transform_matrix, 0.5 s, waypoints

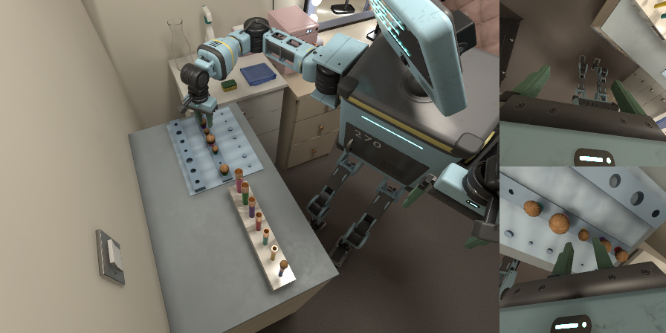R 357 -574 90, -1 1 -100, 33 -94 -1, 35. L 362 180 342, 0 0 -100, 0 -100 0, 110. Base. Camera 758 58 818, -41 -40 -82, -69 73 -1
right matrix: 0.942 0.335 -0.008 0.357 0.335 -0.942 0.007 -0.574 -0.005 -0.009 -1.000 0.090; gripper: 0.035
left matrix: 1.000 0.001 -0.002 0.362 0.001 -1.000 -0.001 0.180 -0.002 0.001 -1.000 0.342; gripper: 0.110
base: 0.000 0.000 0.000

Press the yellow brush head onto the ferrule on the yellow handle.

right matrix: 0.941 0.338 -0.005 0.357 0.338 -0.941 0.002 -0.577 -0.004 -0.003 -1.000 0.082
left matrix: 1.000 0.000 0.000 0.362 0.000 -1.000 0.000 0.180 0.000 0.000 -1.000 0.342
